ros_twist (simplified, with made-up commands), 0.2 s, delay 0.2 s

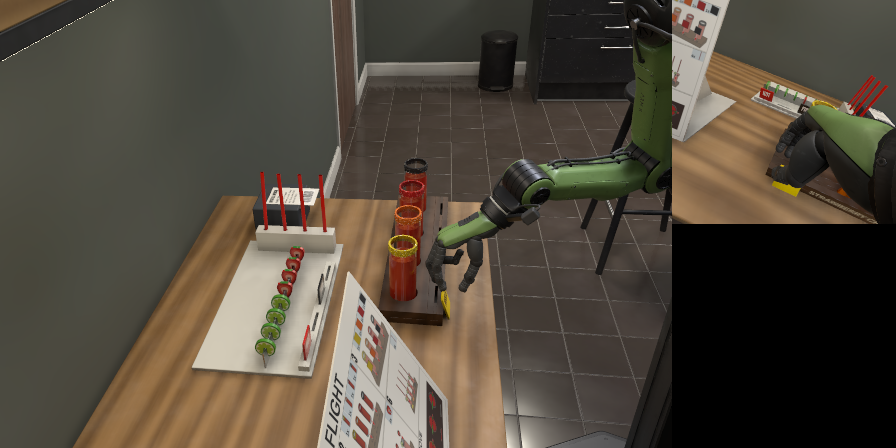R 391 -194 932, 20 23 -95, 90 -42 9, 21, tips 15 28 125, 23 65 126, 6 65 125, -10 40 66. Base. Camera 804 594 1644, -21 -81 -55, -96 28 -6

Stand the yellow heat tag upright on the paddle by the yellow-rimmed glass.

twist: {linear: {x: 0.002, y: 0.002, z: -0.001}, angular: {x: 0.00, y: 0.00, z: 0.00}}
gripper: {position: 0.021}
thumb: {thumb_x: 0.000, thumb_y: 0.000, thumb_z: 0.000}
index: {index_x: 0.000, index_y: 0.000, index_z: 0.000}
middle: {middle_x: 0.000, middle_y: 0.000, middle_z: 0.000}
ring: {ring_x: 0.000, ring_y: 0.000, ring_z: 0.000}
cmd_vel: {linear: {x: -0.013, y: 0.000}, angular: {z: -0.07}}
